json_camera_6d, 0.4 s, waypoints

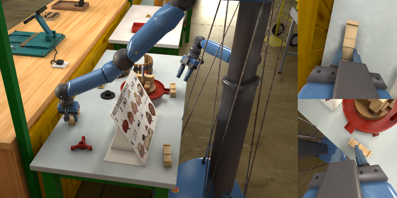R 193 -124 1875, -43 90 12, -68 -41 61, 46. L -392 99 1661, 0 59 81, 100 6 -4, 31. Base. Camera 1761, 3 -85 -53
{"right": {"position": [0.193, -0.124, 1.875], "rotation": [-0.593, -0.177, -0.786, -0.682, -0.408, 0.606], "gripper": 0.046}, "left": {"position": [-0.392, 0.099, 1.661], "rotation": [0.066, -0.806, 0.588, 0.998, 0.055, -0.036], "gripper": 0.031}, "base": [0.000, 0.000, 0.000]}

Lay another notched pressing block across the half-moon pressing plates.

{"right": {"position": [0.193, -0.125, 1.875], "rotation": [-0.595, -0.175, -0.784, -0.681, -0.408, 0.608], "gripper": 0.046}, "left": {"position": [-0.381, 0.046, 1.652], "rotation": [0.057, -0.810, 0.584, 0.998, 0.050, -0.029], "gripper": 0.000}, "base": [0.000, 0.000, 0.000]}
